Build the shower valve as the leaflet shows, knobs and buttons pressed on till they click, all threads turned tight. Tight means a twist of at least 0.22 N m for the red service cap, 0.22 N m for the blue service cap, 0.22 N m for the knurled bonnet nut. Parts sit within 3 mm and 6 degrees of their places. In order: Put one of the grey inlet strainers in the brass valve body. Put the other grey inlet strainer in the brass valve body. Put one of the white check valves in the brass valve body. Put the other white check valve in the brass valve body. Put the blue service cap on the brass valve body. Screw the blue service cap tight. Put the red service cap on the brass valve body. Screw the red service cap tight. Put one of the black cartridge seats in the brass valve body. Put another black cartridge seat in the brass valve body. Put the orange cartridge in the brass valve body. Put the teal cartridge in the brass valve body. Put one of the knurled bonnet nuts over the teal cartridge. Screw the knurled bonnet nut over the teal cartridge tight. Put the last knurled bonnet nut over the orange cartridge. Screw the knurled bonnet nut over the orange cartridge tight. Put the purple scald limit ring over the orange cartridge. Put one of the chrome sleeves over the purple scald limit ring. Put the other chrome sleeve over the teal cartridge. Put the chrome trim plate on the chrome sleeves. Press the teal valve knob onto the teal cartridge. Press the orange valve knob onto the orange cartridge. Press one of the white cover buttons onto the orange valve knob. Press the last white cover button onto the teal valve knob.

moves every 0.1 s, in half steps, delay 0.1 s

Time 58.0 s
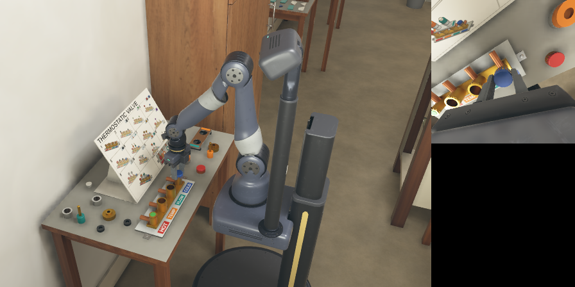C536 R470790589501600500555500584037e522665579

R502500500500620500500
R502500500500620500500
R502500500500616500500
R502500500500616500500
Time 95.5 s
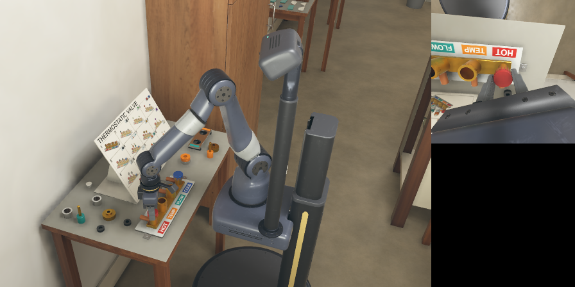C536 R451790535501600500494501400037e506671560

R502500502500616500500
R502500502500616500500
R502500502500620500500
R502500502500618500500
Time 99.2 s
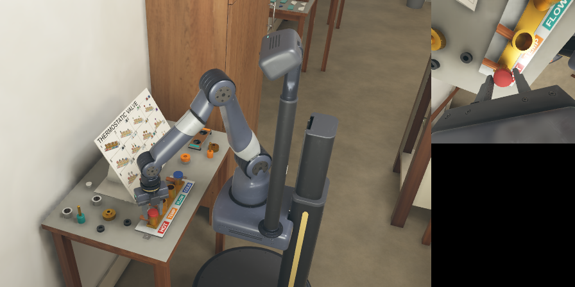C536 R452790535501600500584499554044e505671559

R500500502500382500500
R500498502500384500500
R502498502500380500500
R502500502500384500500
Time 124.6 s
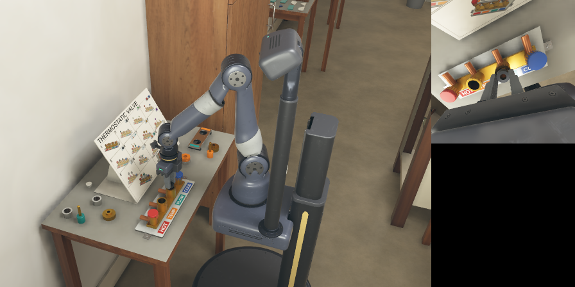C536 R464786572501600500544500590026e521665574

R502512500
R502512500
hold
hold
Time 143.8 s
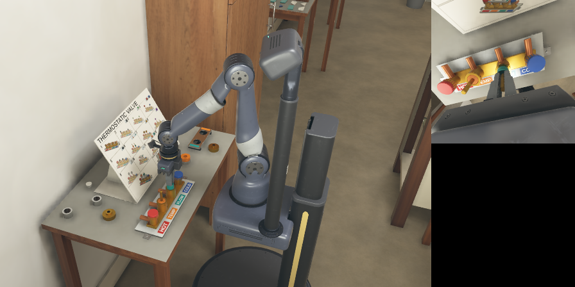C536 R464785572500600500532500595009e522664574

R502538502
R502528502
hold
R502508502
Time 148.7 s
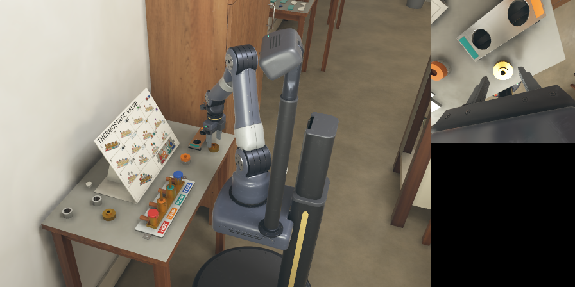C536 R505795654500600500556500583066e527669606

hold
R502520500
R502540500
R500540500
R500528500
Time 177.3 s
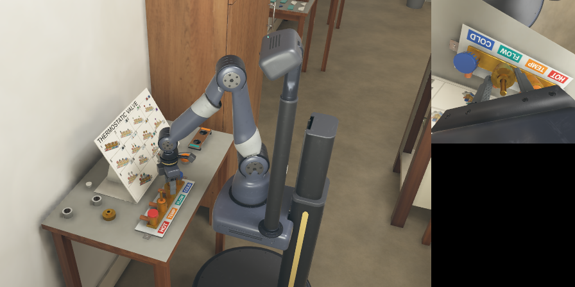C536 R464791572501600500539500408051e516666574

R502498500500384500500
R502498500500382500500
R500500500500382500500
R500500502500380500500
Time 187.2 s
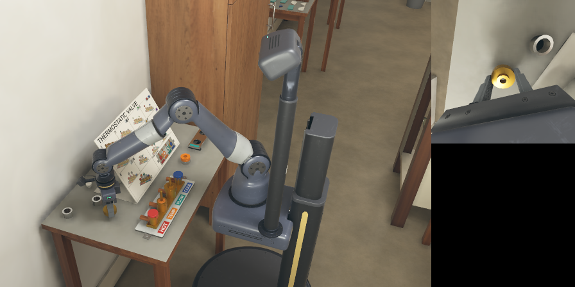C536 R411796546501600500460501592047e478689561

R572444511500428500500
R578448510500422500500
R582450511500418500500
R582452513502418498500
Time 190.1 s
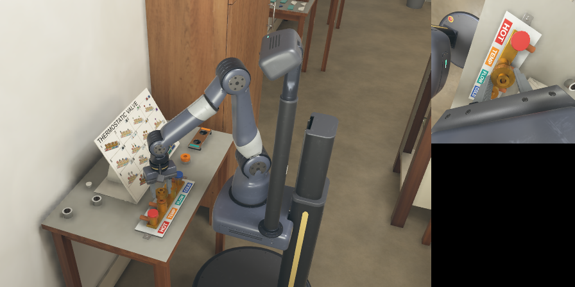C536 R457781553501600500410501456047e518666569

R500544500
R500536502
R502518502
R502506502
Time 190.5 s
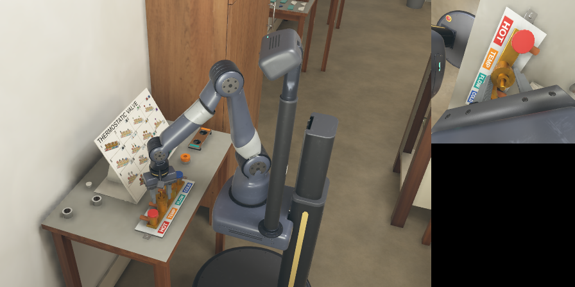C536 R457788553501600500410501456047e513667568

hold
hold
R500500500500546500500
R500500500500594500500
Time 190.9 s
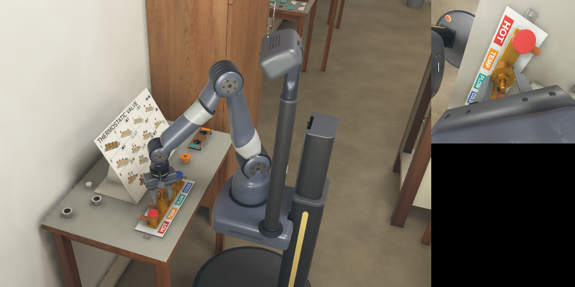C536 R457789553501600500408501461047e512667568

R500500500500610500500
R500500500500614500500
R500500500500614500500
R500500500500612500500
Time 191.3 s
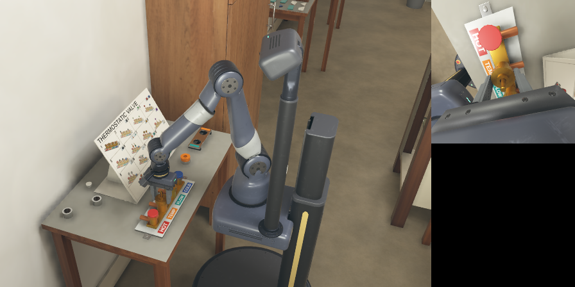C536 R457789553501600500409501542047e512667568

R500500500500610500500
R500500502500612500500
R500500502500614500500
R500500502500612500500
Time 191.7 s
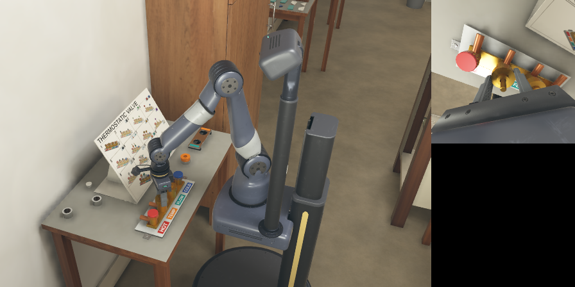C536 R458789553501600500472500596047e512667568

R500500502500610500500
R500500502500612500500
R500500502500612500500
R500500502500610500500
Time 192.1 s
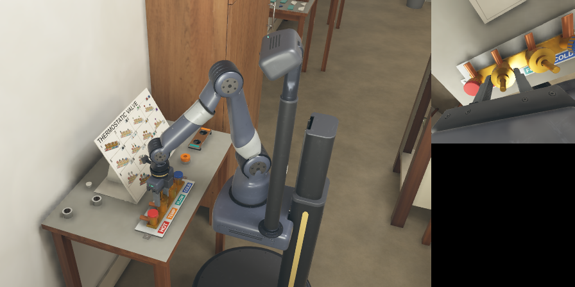C536 R458789553501600500554500584047e512667568

R500500502500612500500
R500500502500614500500
R500500502500612500500
R500500502500610500500
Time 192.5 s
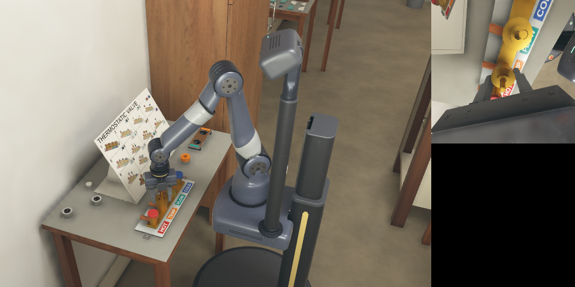C536 R457789553501600500597499525047e512667567

R500500502500612500500
R500500502500614500500
R500500502500614500500
R500500502500604500500
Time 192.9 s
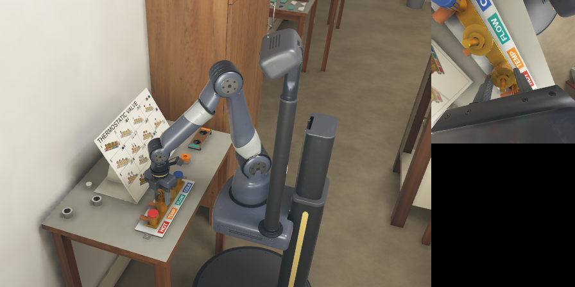C536 R457789553501600500576500435047e512667567

R500500502500562500500
R502500502500522500500
hold
hold
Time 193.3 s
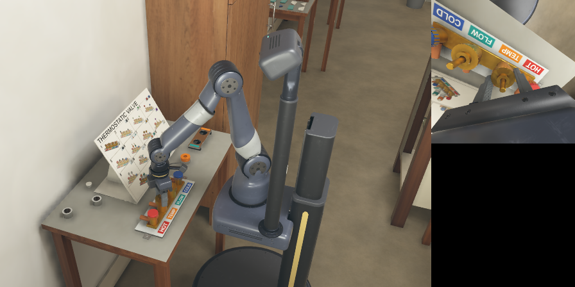C536 R457789553501600500546500411047e512667567

R502500502500450500510
R502500502500400500507
R500500502500382500500
R500500502500384500500
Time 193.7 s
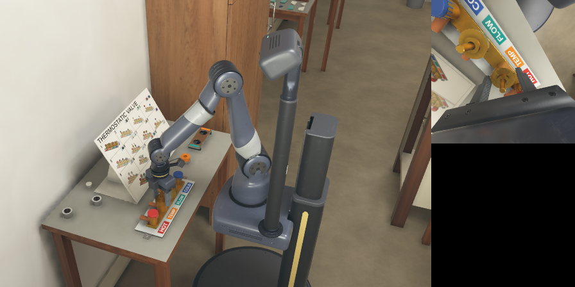C536 R458789553501600500576500435056e512667567

R500500502500382500500
R502500500500382500500
R502498500500380500500
R502498502500380500500
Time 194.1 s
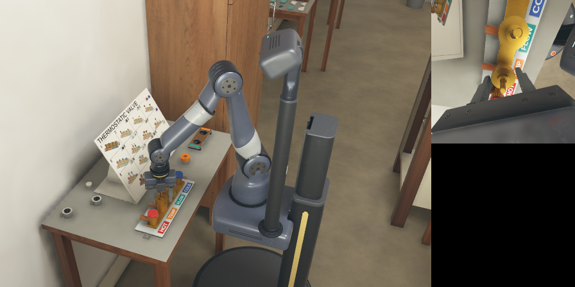C536 R457790553501600500596499528054e512668567

R500500502500382500500
R500500502500382500500
R500498502500380500500
R502498502500382500500
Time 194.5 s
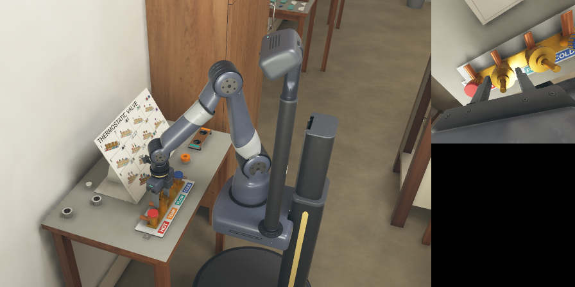C536 R457790553500600500537500593054e512668567

R502500500500384500500
R500500500500380500500
R500500502500382500500
R500498502500380500500
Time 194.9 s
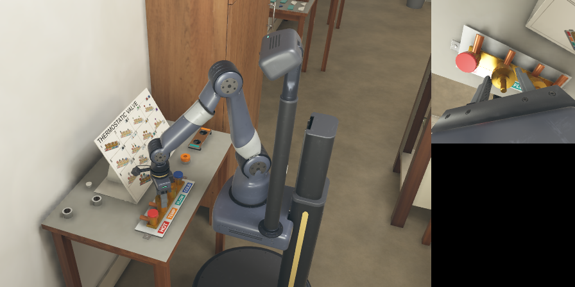C536 R457790553501600500462500592054e512668567

R502498502500382500500
R502500502500380500500
R500500502500384500500
R500498500500382500500
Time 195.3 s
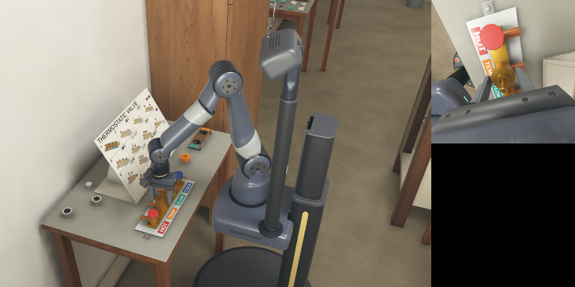C536 R458790553501600500401501516054e512668568

R502498500500382500500
R502500502500382502500
R500500502500382502500
R500498502500384500500
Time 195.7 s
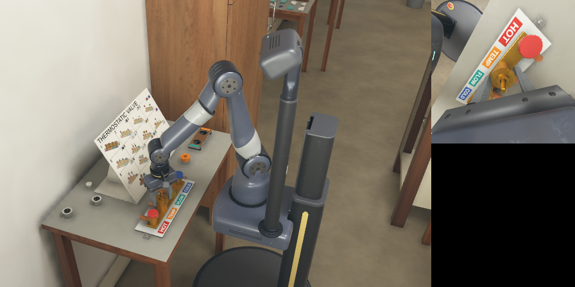C536 R457790553501600500426501433054e512668567

R502498502500382500500
R502500502500392500500
R500500500500432500500
R500500500500478500500
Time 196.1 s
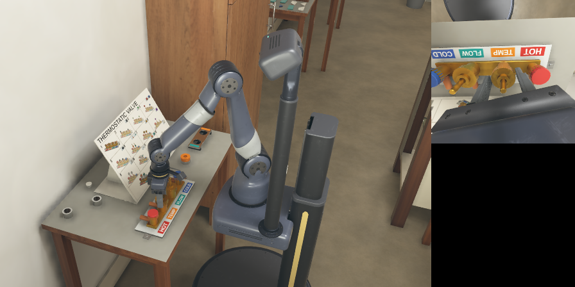C536 R458789553501600500493500400054e512668567

hold
hold
R500498502498550500483
R500498502500600500500
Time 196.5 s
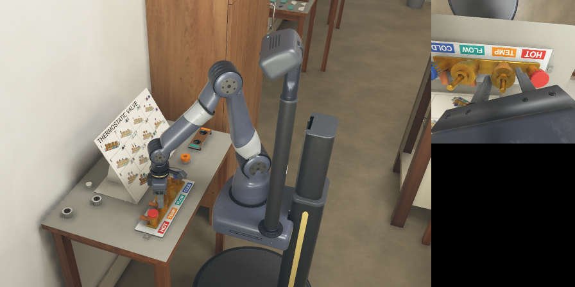C536 R457790553501600500498500400054e512668567

R502500502500616500500
R502500502500618500500
R502500502500618500500
R502500500500616500500
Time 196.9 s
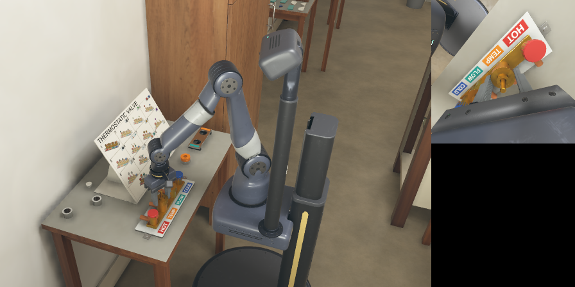C536 R457790553501600500422501438047e512668567

R502500500500618500500
R502500500500616500500
R500500500500618500500
R500500500500618500500
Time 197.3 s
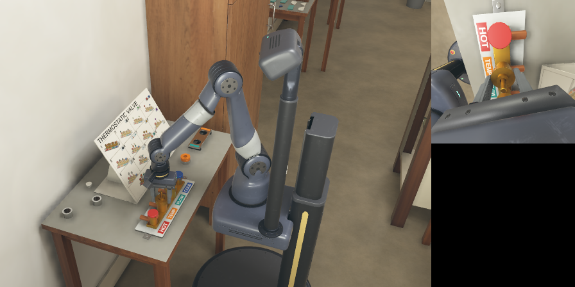C536 R457790553501600500401501511047e512668567

R500500500500618500500
R500500500500620500500
R500500500500618500500
R500500500500616500500
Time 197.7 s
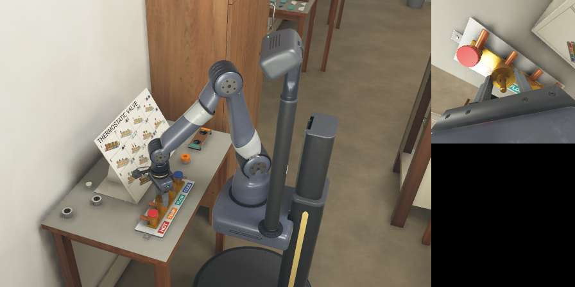C536 R458790553501600500457500590047e512668567

R500500500500618500500
R500500502500618500500
R500500502500616500500
R500500502500620500500
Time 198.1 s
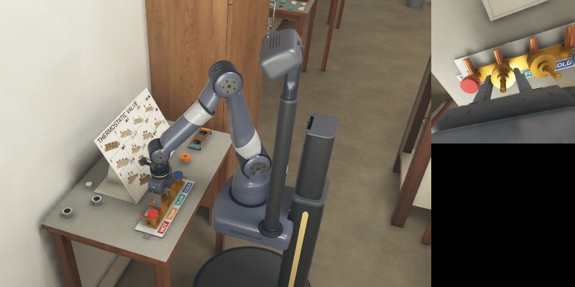C536 R458790553501600500543499590047e512668567

R500500502500618500500
R500500502500616500500
R500500502500616500500
R500500502500618500500
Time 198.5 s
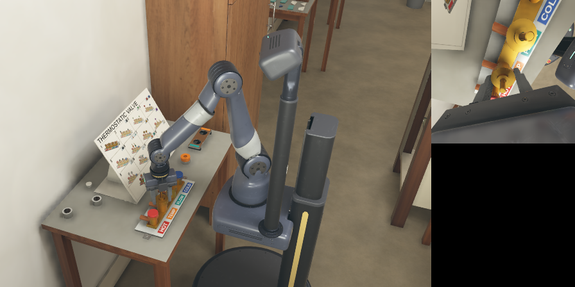C536 R457790553501600500597499522047e511668567

R500500502500618500500
R500500502500618500500
R500500502500616500500
R502500502500612500500
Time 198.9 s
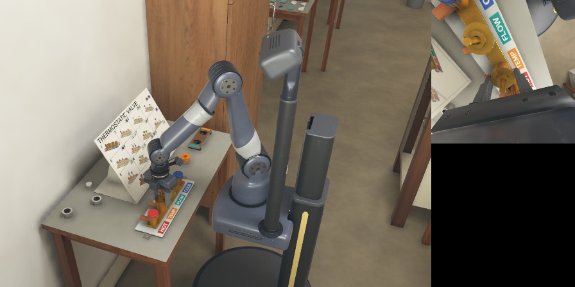C536 R457790553501600500578499438047e511668567

R502500502500568500500
R502500502500522500500
hold
hold
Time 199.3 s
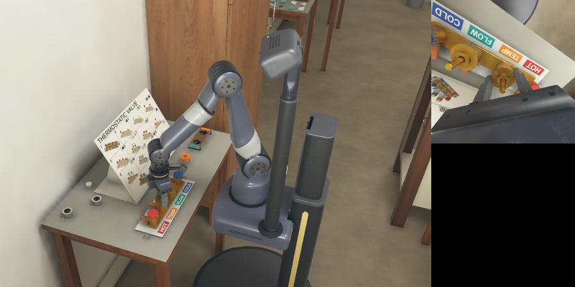C536 R457790553501600500546500411047e511668567

R502500502500450500510
R502500502500400500507
R500498502500384500500
R500498502500384500500
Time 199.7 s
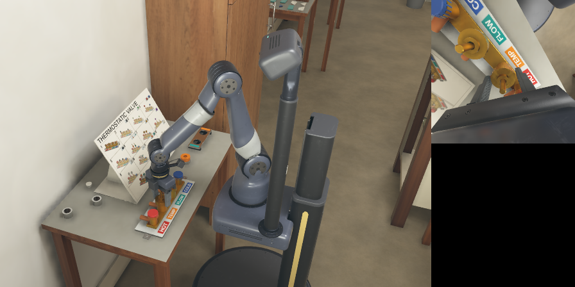C536 R458790553501600500576499435054e511668567

R500500502498384500500
R500500500498382500500
R502498500500380500500
R502498502500380500500
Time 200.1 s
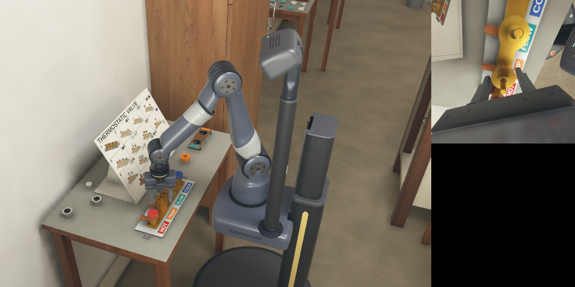C536 R457790553501600500599499517054e511668567

R500500502500380500500
R500500502500382500500
R502498500500382500500
R502498502498380500500
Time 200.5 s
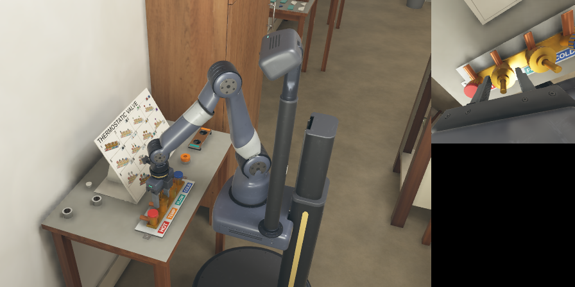C536 R457790553501600500537499593054e511668567

R500500502498384500500
R500500502500384500500
R500500500500382500500
R502498500500380500500
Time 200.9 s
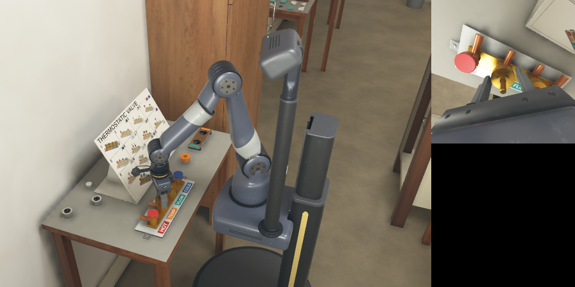C536 R457790553501600500451501587054e511668567

R502498502500382502500
R502500502500382502500
R500500502500380500500
R500498502500382500500
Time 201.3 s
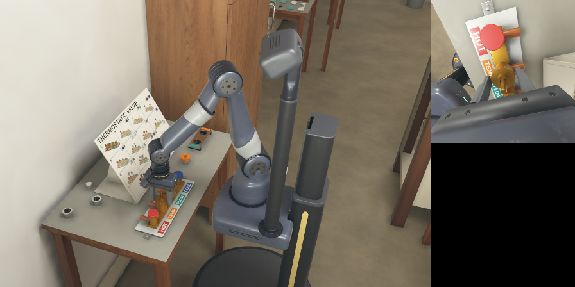C536 R457790553501600500401501515054e512668567

R500498502500384500500
R502500502500384500500
R502500500500384500500
R502500500500382500500
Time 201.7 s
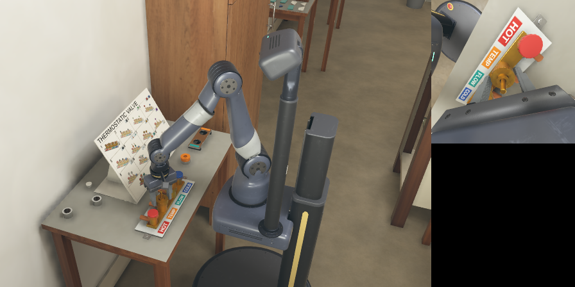C536 R457790553501600500419501442054e511668567

R500498502500380500500
R500498502500392500500
R500500502498432500500
R502500502498478500500
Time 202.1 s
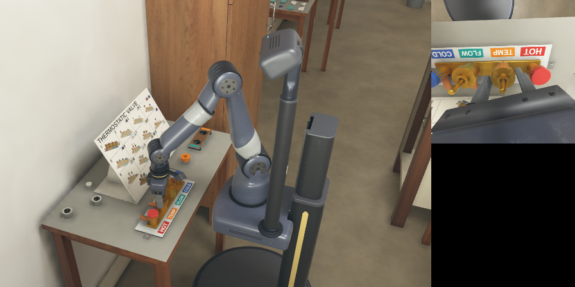C536 R457790553501600500499500400054e511668567

hold
hold
R500498500500550500483
R500498500500600500500
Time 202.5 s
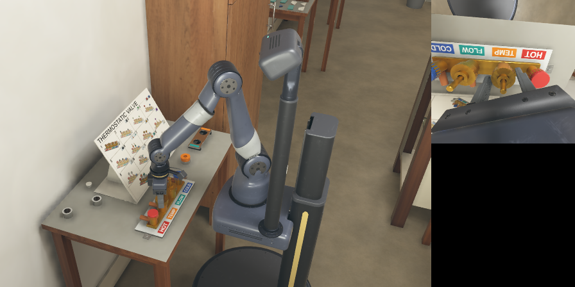C536 R458790553501600500498500400054e511668567

R500500502500618500500
R502500502500618500500
R502500502500620500500
R502500502500618500500
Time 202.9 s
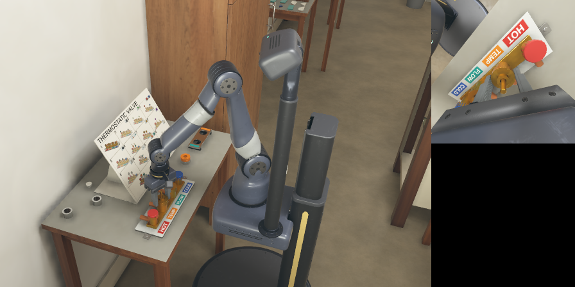C536 R457790553501600500422500438047e511668567

R500500502500618498500
R500500500500616498500
R500500500500620498500
R500500500500620498500
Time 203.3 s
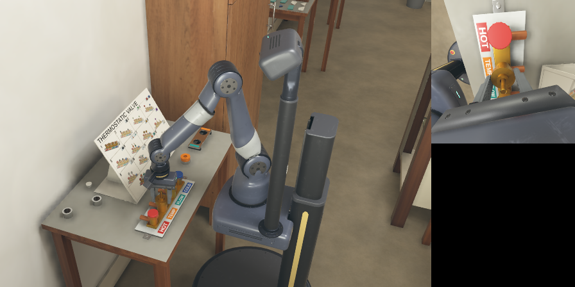C536 R457790553500600500402500522047e511668567

R500500500500620498500
R500500502500618498500
R500500502500616498500
R500500502500618500500
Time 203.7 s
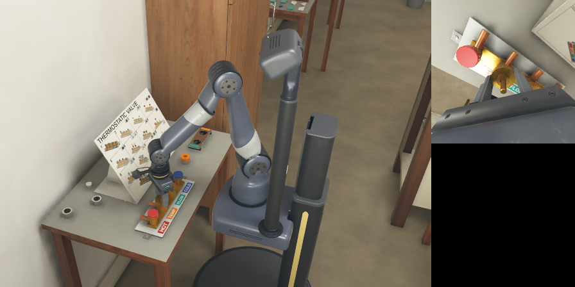C536 R458790553501600500456500590047e511668567

R500500502498620500500
R500500502498618500500
R500500502500618500500
R500500502500620500500
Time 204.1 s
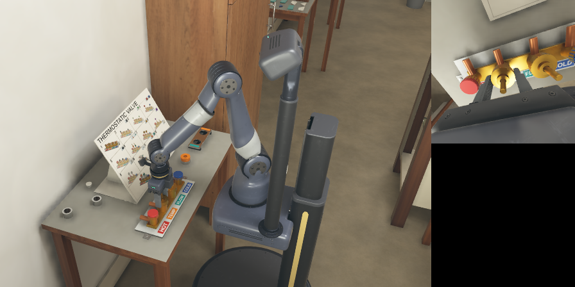C536 R458790553501600500544499590047e511668567

R500500502500618500500
R500500502500618500500
R500500502500620500500
R500500502500620500500
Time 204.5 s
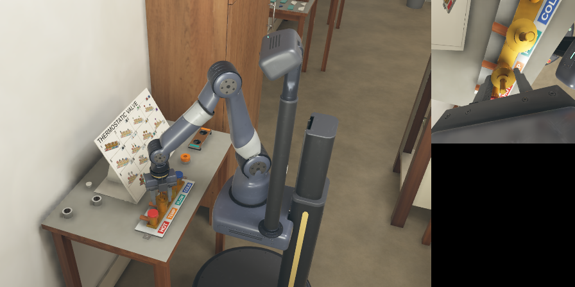C536 R457790553501600500598499522047e511668567

R500500502500620500500
R500500502500618500500
R500500502500618500500
R500500502500612500500
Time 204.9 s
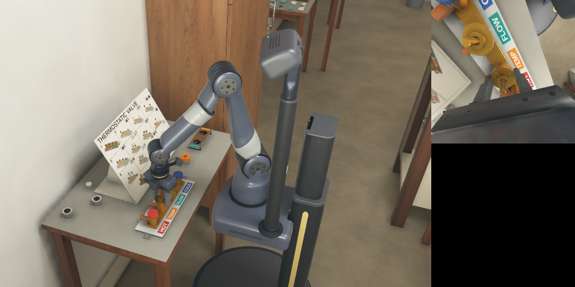C536 R457790553501600500578499437047e511668567

R500500502500568500500
R500500502500522500500
R502500502500504500500
hold
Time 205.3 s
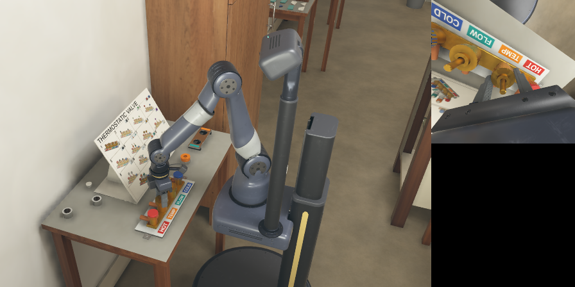C536 R457790553501600500546499411047e511668567

hold
R500500502500450500510
R500500502500400500507
R502500502500384500500
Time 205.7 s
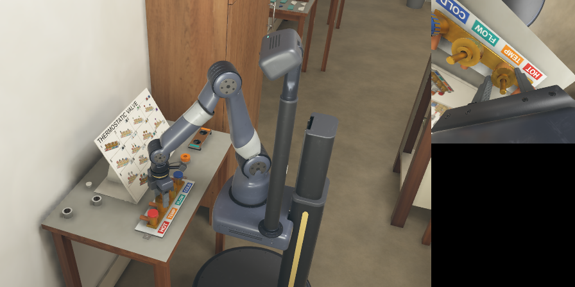C536 R457790553501600500567499426055e511668567

R502498502500382500500
R500498500500380500500
R500500500500384500500
R502500502500380500500
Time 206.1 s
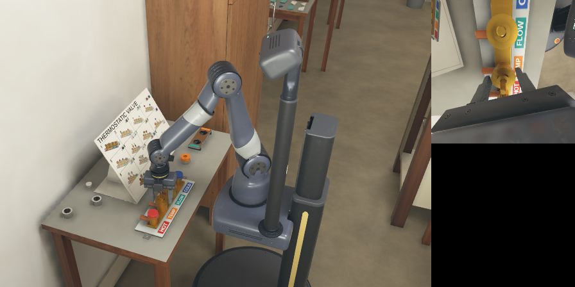C536 R457790553501600500600499505054e511668567

R502498502498382500500
R500498502498380500500
R500500502500382500500
R500500500500384500500
